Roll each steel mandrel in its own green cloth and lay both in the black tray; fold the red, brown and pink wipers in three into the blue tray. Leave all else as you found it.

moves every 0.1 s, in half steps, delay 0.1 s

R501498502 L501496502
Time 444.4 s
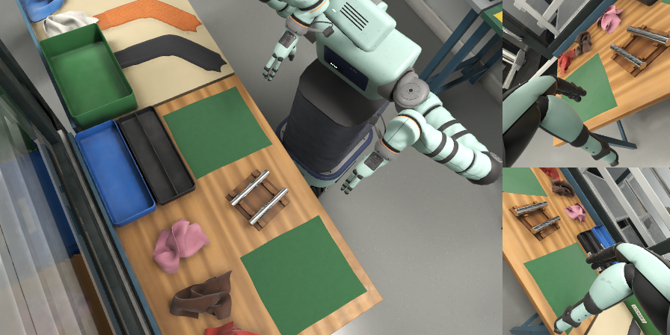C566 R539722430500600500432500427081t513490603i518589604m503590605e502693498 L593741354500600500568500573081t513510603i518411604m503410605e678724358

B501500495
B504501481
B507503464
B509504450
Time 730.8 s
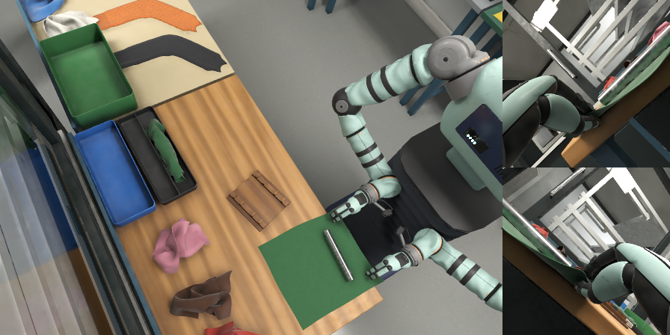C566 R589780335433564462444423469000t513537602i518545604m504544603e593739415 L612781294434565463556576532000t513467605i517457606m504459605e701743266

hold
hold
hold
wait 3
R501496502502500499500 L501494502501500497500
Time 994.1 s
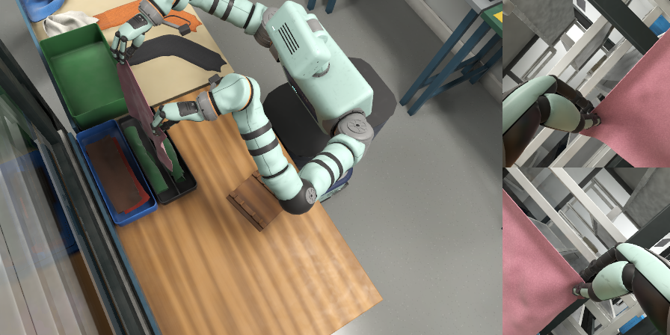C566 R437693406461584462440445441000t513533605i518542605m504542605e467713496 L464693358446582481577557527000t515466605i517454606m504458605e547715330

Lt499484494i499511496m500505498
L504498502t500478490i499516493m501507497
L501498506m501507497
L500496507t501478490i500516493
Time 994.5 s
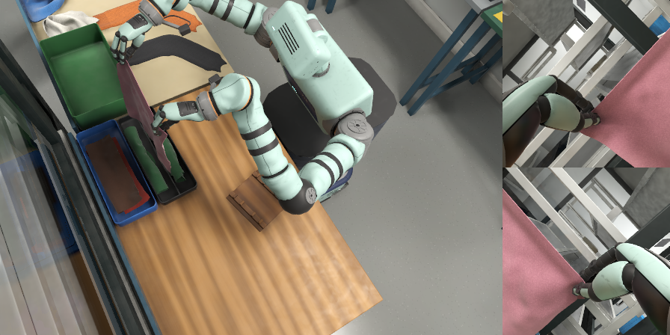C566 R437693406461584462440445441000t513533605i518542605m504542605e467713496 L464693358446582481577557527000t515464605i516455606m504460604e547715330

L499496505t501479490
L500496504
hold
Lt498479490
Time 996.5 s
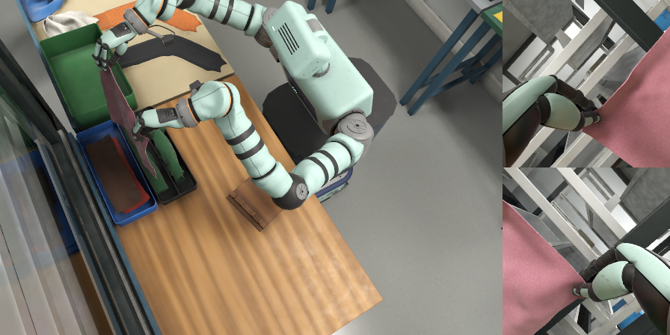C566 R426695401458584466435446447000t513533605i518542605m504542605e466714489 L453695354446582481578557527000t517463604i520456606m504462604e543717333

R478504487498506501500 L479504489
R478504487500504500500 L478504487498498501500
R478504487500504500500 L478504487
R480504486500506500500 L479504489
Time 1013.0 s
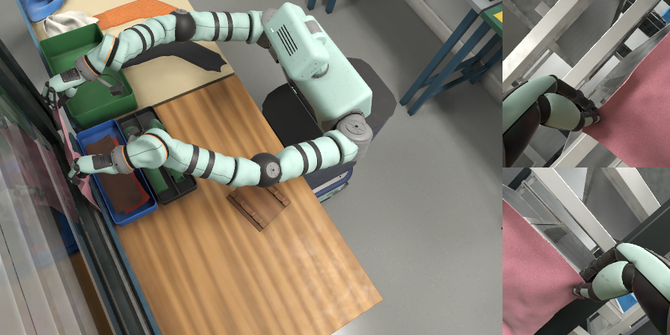C566 R394714384453584473427446459000t513533605i518542605m504542605e466721464 L416713335439577479572564526000t517463604i520456606m504462604e529723350

R509496504 L512496505501500497500
R509496504 L513496506
R510496506 L514496508
R510496506 L513498506502500499500
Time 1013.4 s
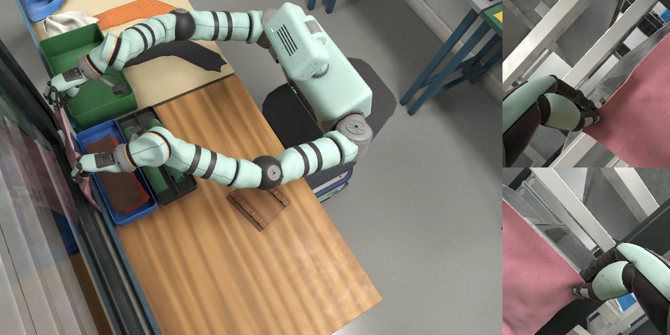C566 R395714384453584473427446459000t513533605i518542605m504542605e466721465 L418713336440577479573563526000t517463604i520456606m504462604e529724348

R510496506 L513498506501500497500
R510498506 L513498506501500497500
R510498506 L513498506501500497500
R510496506 L513496506501500497500
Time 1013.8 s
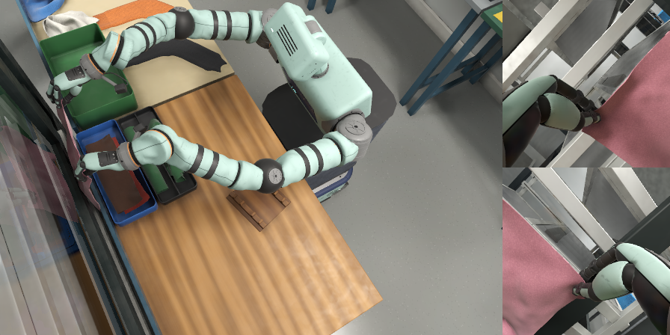C566 R397714385453584473427446459000t513533605i518542605m504542605e465722467 L420713337442579479574562526000t517463604i520456606m504462604e530724346

R510496506 L513496506
R510498506e499498503 L513496506502500499500
R509498504 L513498506502500496500e504496500
R509496504 L513498506
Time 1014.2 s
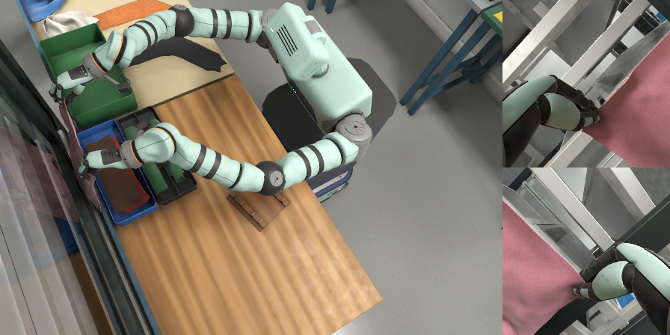C566 R398714386453584473427446459000t513533605i518542605m504542605e465722469 L422714338443580480575560527000t517463604i520456606m504462604e531725345

R510496506 L513496506501500497500
R510500506 L513498506
R509498504 L513498506501500497500
R508498505 L512498505
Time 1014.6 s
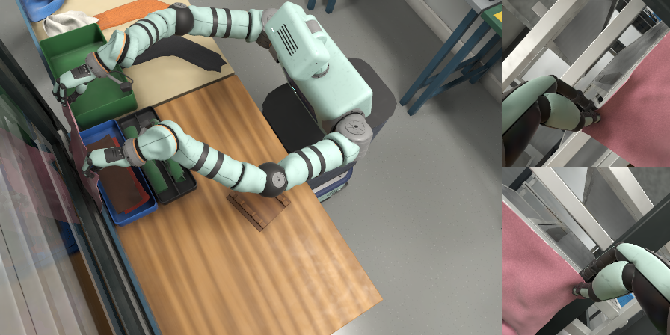C566 R400714387453584473427446459000t513533605i518542605m504542605e464722470 L424714339445581480576559527000t517463604i520456606m504462604e532724344

R508498505 L512498505502500499500
L509498504
R507496500 L507498503
hold
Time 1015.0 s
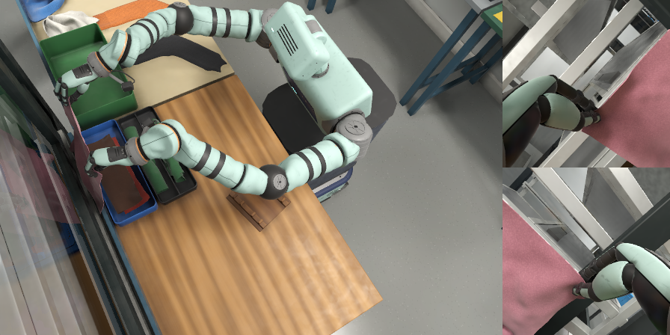C566 R400714387453584473427446459000t513533605i518542605m504542605e464722471 L425714340445582481577558527000t517463604i520456606m504462604e533725342

hold
hold
hold
hold
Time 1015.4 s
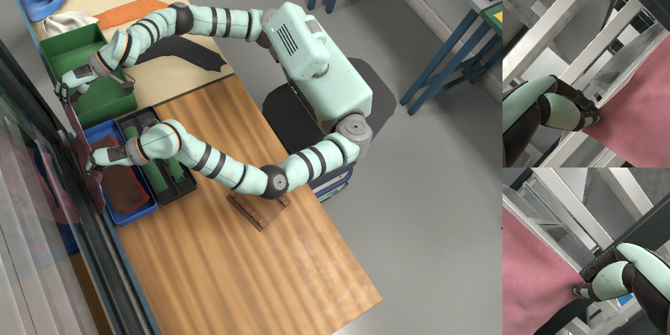C566 R401714387453584473427446459000t513533605i518542605m504542605e464722471 L425714340446582481577558527000t517463604i520456606m504462604e533725342

L503496501
hold
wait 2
R504498502 L505498501
L507498503
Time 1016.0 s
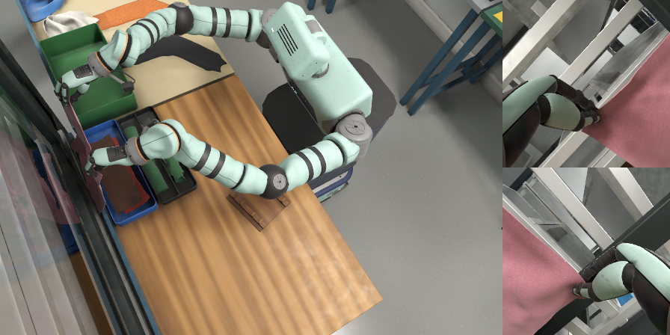C566 R401714387453584473427446459000t513533605i518542605m504542605e464722471 L425714340446582481577558527000t517463604i520456606m504462604e533725343

R507500503 L509500504
R509500504 L512502505
R510502506 L512502505
R510502506 L513502506
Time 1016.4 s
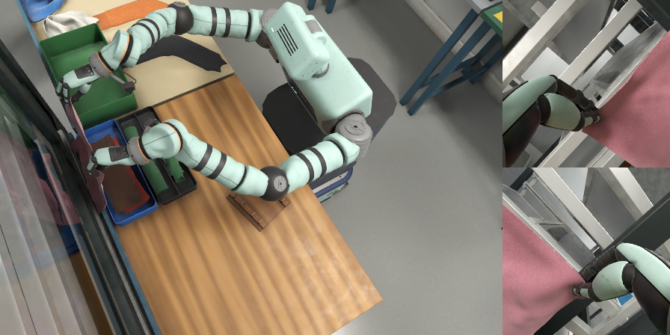C566 R401715388453584473427446459000t513533605i518542605m504542605e464723472 L426714340445582481577558527000t517463604i520456606m504462604e533726341

R509502504 L513502506
R509504504 L513502506
R510504506 L513504506
R510502506 L511504507
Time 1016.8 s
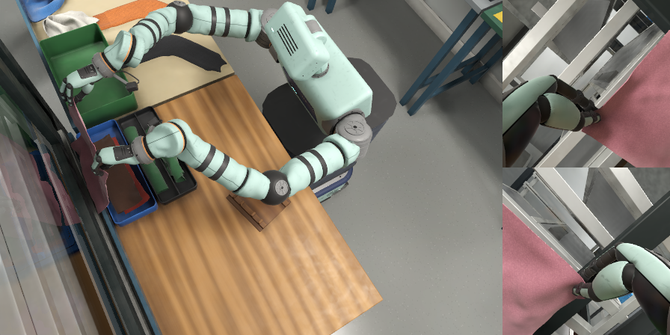C566 R403716389453584473427446459000t513533605i518542605m504542605e463723474 L428716341445582481577558527000t517463604i520456606m504462604e534727339

R510502506 L512502505
R510504506 L512502505
R509504504 L513504506
R509504504 L513504506
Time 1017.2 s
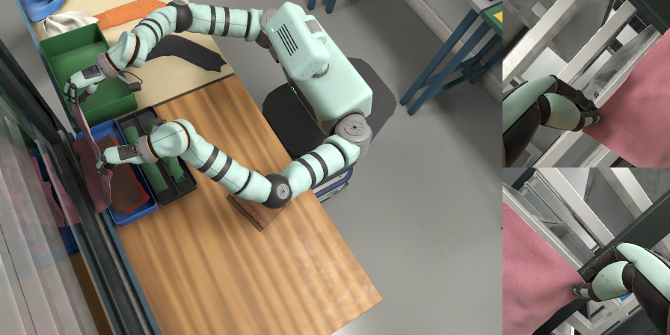C566 R404718390453584473427446459000t513533605i518542605m504542605e463724476 L430717343445582481577558527000t517463604i520456606m504462604e535729338

R510504506 L510504506
R510504506 L510504506501500497500
R510504506 L510504506
R510504506 L512504505500500500500
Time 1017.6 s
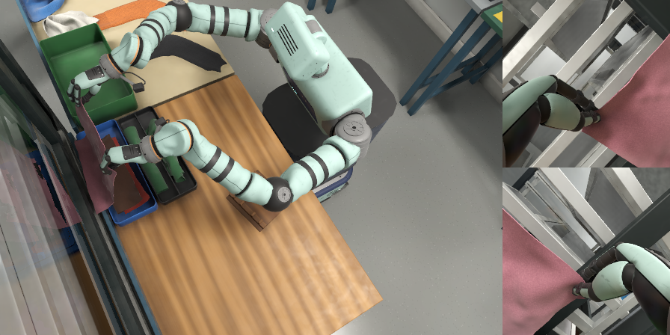C566 R406719390453584473427446459000t513533605i518542605m504542605e463725478 L432719344446582481577557527000t517463604i520456606m504462604e536730336

R510504506 L512506505
R509506504 L512506505
R509504504 L510504506
R509502504 L508502505
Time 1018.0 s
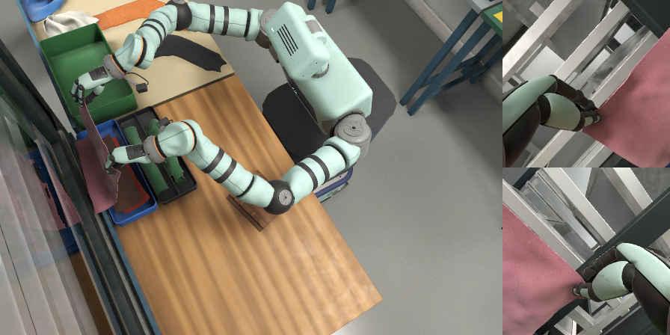C566 R407721391453584473427446459000t513533605i518542605m504542605e462726480 L434721345446582481577557527000t517463604i520456606m504462604e537732335

R509500504 L507502503
R507500503 L507502503
hold
hold
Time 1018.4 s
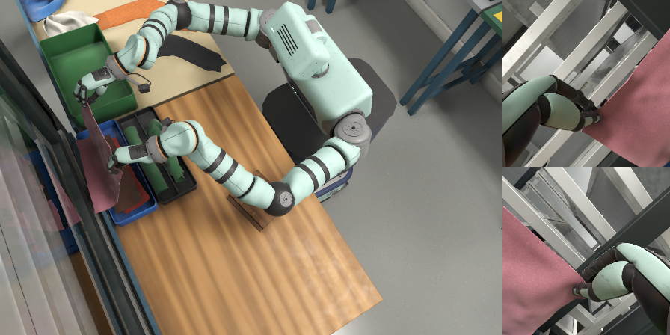C566 R408722392453584473427446459000t513533605i518542605m504542605e462727481 L435722345446582481577557527000t517463604i520456606m504462604e538733334

hold
hold
hold
hold
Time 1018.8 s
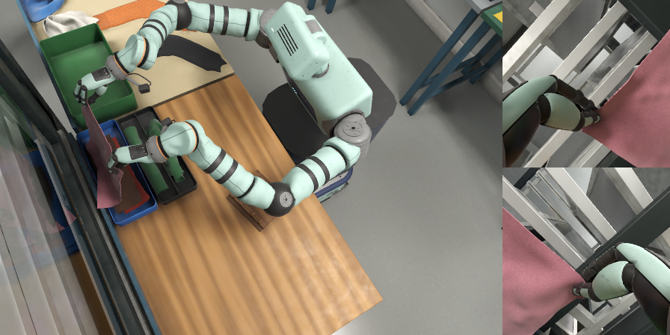C566 R408722392453584473427446459000t513533605i518542605m504542605e462727481 L435722345446582481577557527000t517463604i520456606m504462604e538733334

hold
hold
hold
hold
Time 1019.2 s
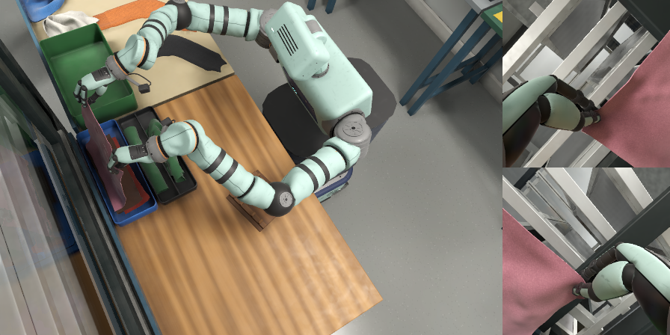C566 R408722392453584473427446459000t513533605i518542605m504542605e462727481 L435722345446582481577557527000t517463604i520456606m504462604e538733334

hold
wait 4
R504498502 L505498501
R505502501 L505500501
R507504503 L507504503
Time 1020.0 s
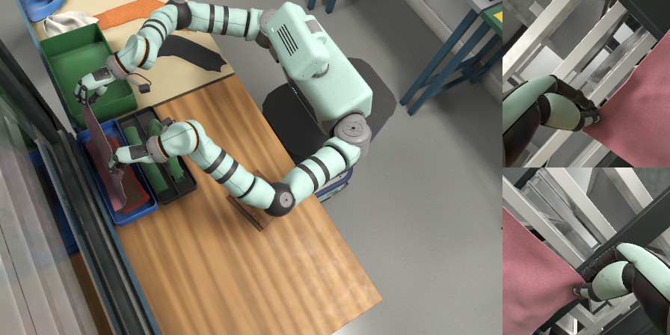C566 R409723392453584473427446459000t513533605i518542605m504542605e462727481 L435722345446582481577557527000t517463604i520456606m504462604e538733334

R509506504 L509506504
R509508504 L512506505
R510510506 L512508505
R512510505 L510510506
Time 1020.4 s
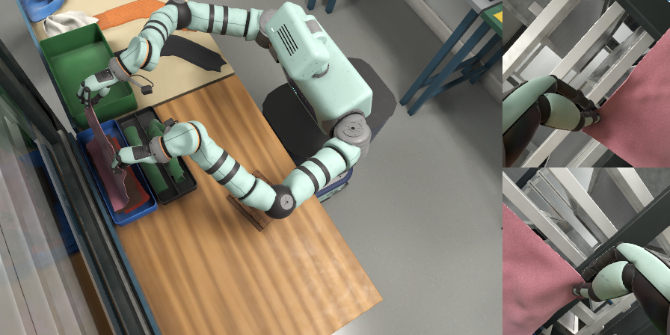C566 R410725393453584473427446459000t513533605i518542605m504542605e462728482 L436724346446582481577557527000t517463604i520456606m504462604e539734333

R510510506 L510510506
R510510506 L512510505
R510510506 L512510505
R512510505 L510510506e506506494
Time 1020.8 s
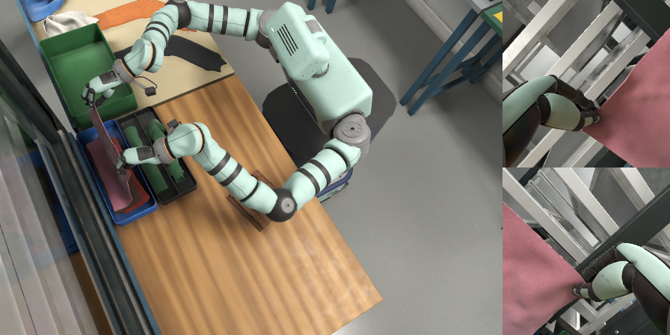C566 R412728394453584473427446459000t513533605i518542605m504542605e462730484 L438727347446582481577557527000t517463604i520456606m504462604e540737331

R512510505 L511510507
R513510506 L513510506
R511510507 L512510505
R510508506 L510510506
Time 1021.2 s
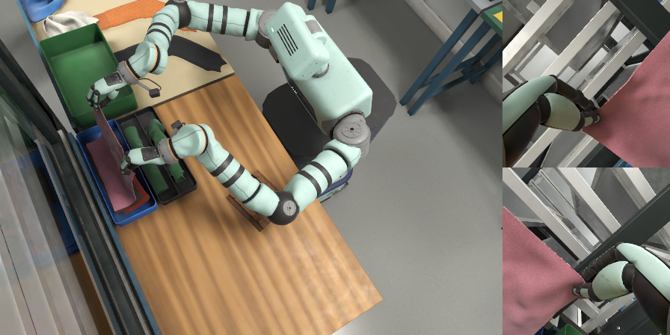C566 R414731395453584473427446459000t513533605i518542605m504542605e461731486 L440730348446582481577557527000t517463604i520456606m504462604e541738330

R509510504 L510510506
R508510502 L507510503
R505508501 L504508502
R503504501 L503506501
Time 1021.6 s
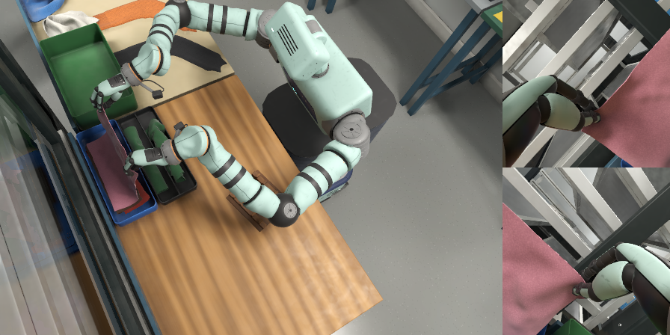C566 R415734395453584473427446459000t513533605i518542605m504542605e461733488 L441733349446582481577557527000t517463604i520456606m504462604e542740329

R503502501 L503504501
R503500501
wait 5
L502496499
hold
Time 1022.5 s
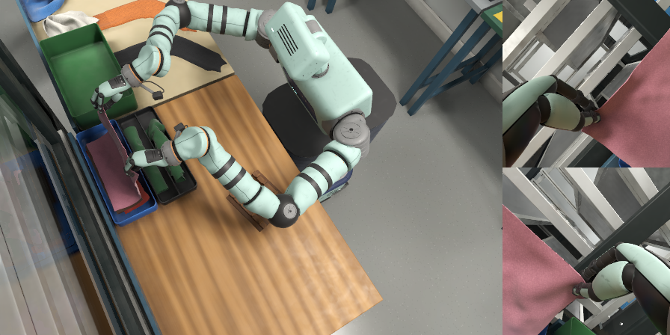C566 R415735396453584473427446459000t513533605i518542605m504542605e461733488 L441734349446582481577557527000t517463604i520456606m504462604e542741329

L503496501
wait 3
R502498499 L502498499
R499500498 L499500498
R495504496 L496504498
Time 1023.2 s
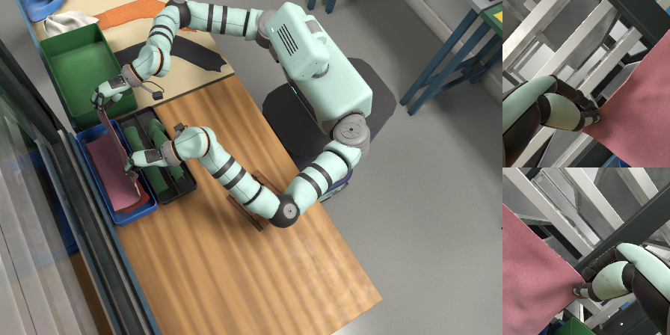C566 R415735395453584473427446459000t513533605i518542605m504542605e461733488 L441734349446582481577557527000t517463604i520456606m504462604e542741329

R492506495 L493506497
R492506495 L491506493
R490506494e499502491 L491506493
R490508494 L491508493
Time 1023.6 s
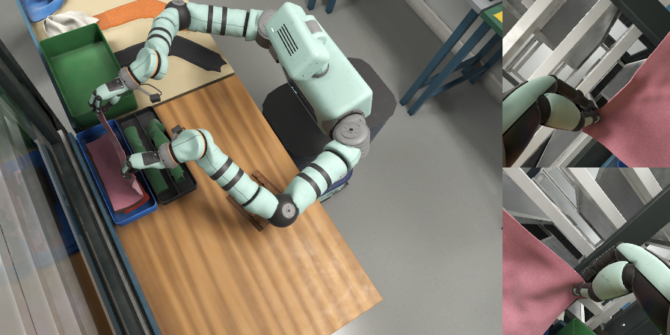C566 R413737394453584473427446459000t513533605i518542605m504542605e461734487 L439736348446582481577557527000t517463604i520456606m504462604e542742329

R490508494 L489508493
R490508492 L490508494
R490508492 L490508494
R491508493 L491508493
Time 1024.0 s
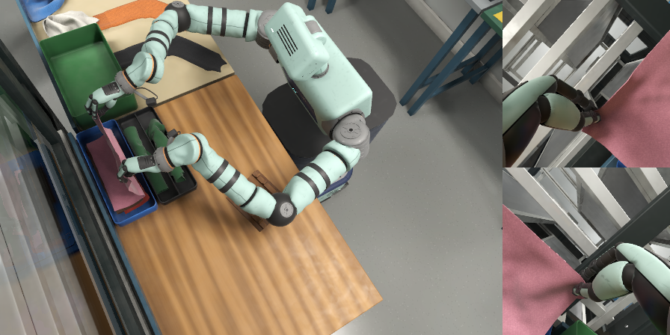C566 R410739393453584473427446459000t513533605i518542605m504542605e461735485 L436738346446582481577557527000t517463604i520456606m504462604e541743330

R490508494 L491508493
R489508493 L490508492
R489506493 L489508493
R490506494 L490508494
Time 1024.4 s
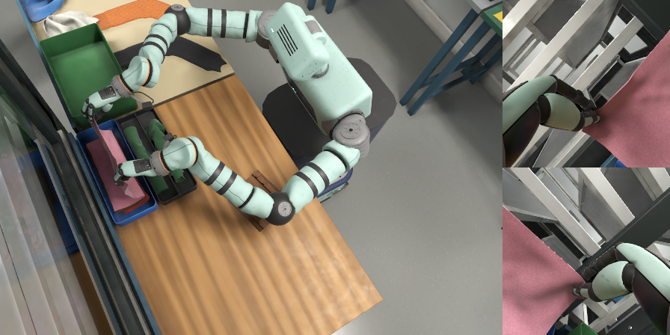C566 R407742391453584473427446459000t513533605i518542605m504542605e461736484 L433741344446582481577557527000t517463604i520456606m504462604e540744331

R491508493 L490508494
R489508493 L489508493
R488506491 L489508493
R488506491 L488508491
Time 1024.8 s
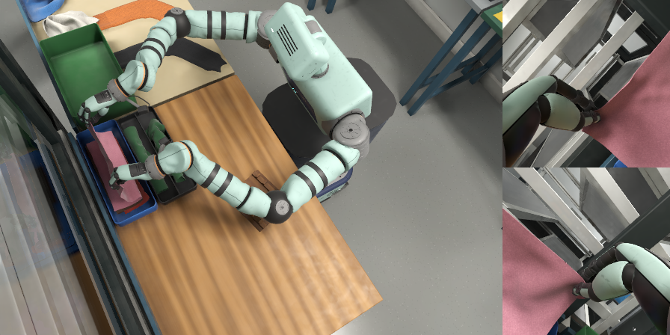C566 R404744389453584473427446459000t513533605i518542605m504542605e461738481 L430744343446582481577557527000t517463604i520456606m504462604e539745332

R486506492 L488506491
R486508492 L488506491
R488508491 L486506492
R488506491 L488508491
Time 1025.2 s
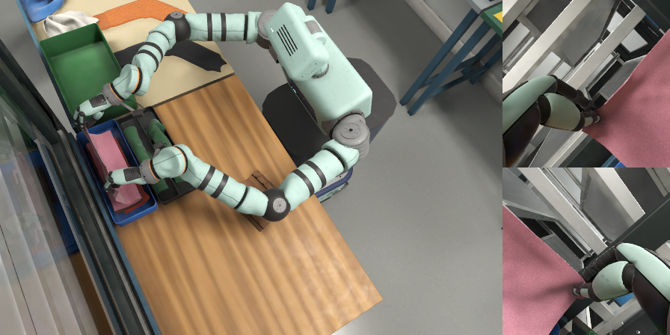C566 R400747387453584473427446459000t513533605i518542605m504542605e461739479 L427746341446582481577557527000t517463604i520456606m504462604e537745334

R489506493 L488508491
R489508493 L489508493
R490508494 L492508495
R493508497 L495508496
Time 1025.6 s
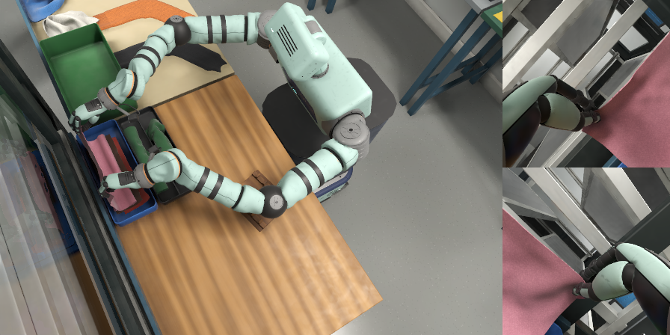C566 R397749385453584473427446459000t513533605i518542605m504542605e461740476 L423748339446582481577557527000t517463604i520456606m504462604e535745336

R498510497 L496510498
R499510498 L499510498
R500512500 L502512499e498502504
R504512502 L504512502
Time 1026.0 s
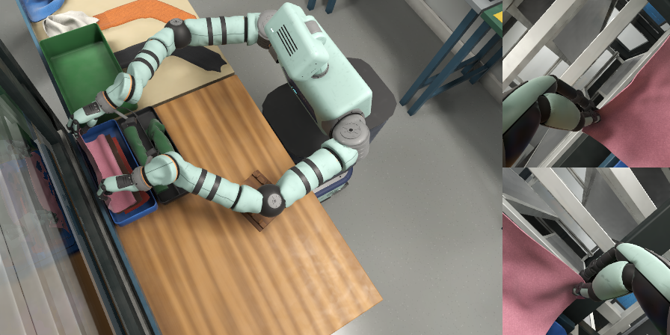C566 R395752384453584473427446459000t513533605i518542605m504542605e461741474 L422751338446582481577557527000t517463604i520456606m504462604e535746337

R507510503 L507510503
R507506503 L507508503
R505504501 L505504501
L505500501
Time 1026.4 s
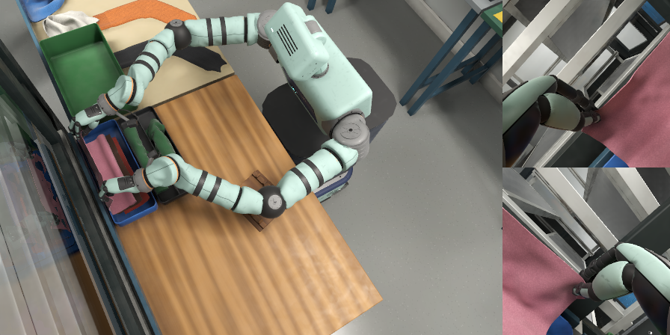C566 R396755385453584473427446459000t513533605i518542605m504542605e461743475 L422754338446582481577557527000t517463604i520456606m504462604e535747337

hold
hold
hold
R504498502 L503500501
R504500502 L503502501
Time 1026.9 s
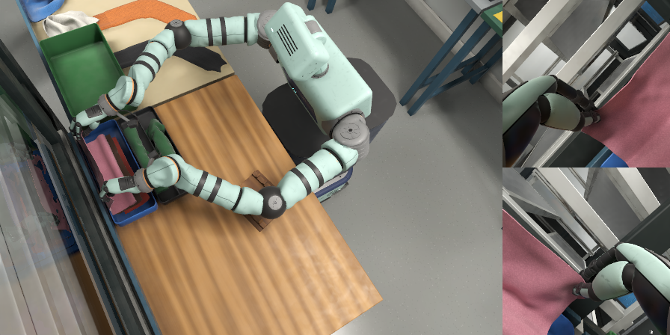C566 R396756385453584473427446459000t513533605i518542605m504542605e461743475 L422755338446582481577557527000t517463604i520456606m504462604e536748336

R504504502 L505504501
R505506501502500499500 L507506503
R507508503 L505508501502500499500
R507510503e501500497 L507510503
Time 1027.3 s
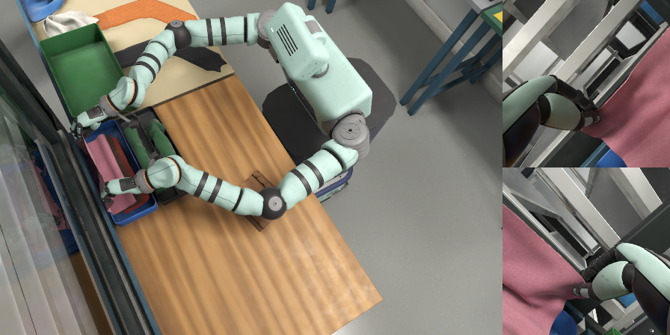C566 R396757385453584474427446458000t513533605i518542605m504542605e461744475 L423757338446582481577557528000t517463604i520456606m504462604e536749336

R507510503 L508510505501500497500
R509508504501500497500 L509510504
R509510504 L509510504501500497500
R509508504 L508508502
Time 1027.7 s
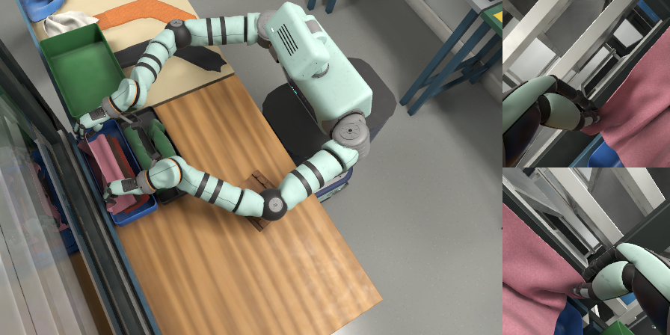C566 R397760386454585474426447458000t513533605i518542605m504542605e461744477 L424760339448583482578556528000t517463604i520456606m504462604e537750336

R510508506 L509508504
R510508506502500499500 L510508506501500497500
R510508506 L512508505
R510508506 L512508505501500497500
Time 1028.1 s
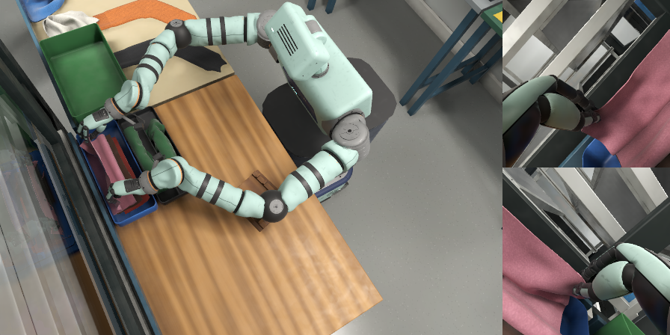C566 R399763386455585475426448458000t513533605i518542605m504542605e461746478 L425762340449584482579554528000t517463604i520456606m504462604e537752335

R510506506 L511506507
R511504507501500497500 L511506507501500497500
R511506507 L513506506
R513506506 L513504506502500499500
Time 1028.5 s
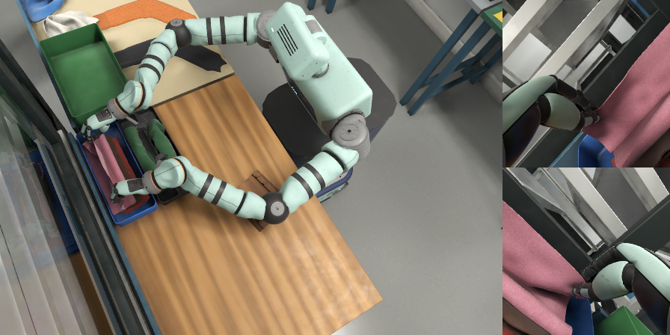C566 R401765388456586475425449458000t513533605i518542605m504542605e461747480 L427765341451585482580553528000t517463604i520456606m504462604e538753334

R513506506502500499500 L513504506502500496500
R513504506502500496500 L514504508
R514502508 L514504508
R514502508 L513504506501500497500
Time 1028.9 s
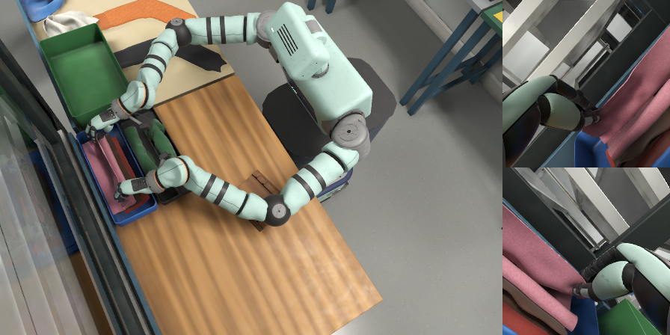C566 R403767389457587476424451457000t513533605i518542605m504542605e461748481 L430766342452586483581551529000t517463604i520456606m504462604e540754333

R513504506501500497500 L513504506
R513504506502500496500 L513504506501500497500
R514502508 L513502506501500497500
R514502508501500497500 L514500508501500497500
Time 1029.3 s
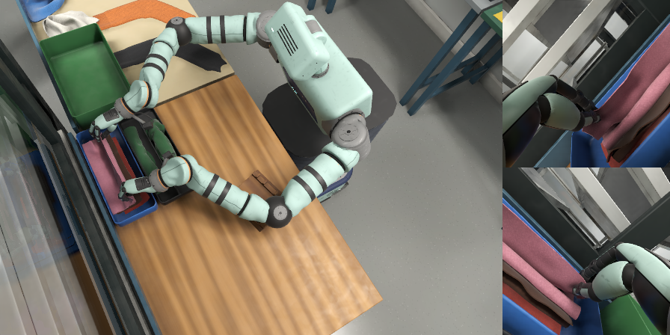C566 R406769390458588477424452457000t513533605i518542605m504542605e461748483 L432768343454587484582549529000t517463604i520456606m504462604e541756332

R513500506502500496500 L514500508501500497500
R512500505 L512500505
R509498504 L509500504502500499500
R507498503 L508500505
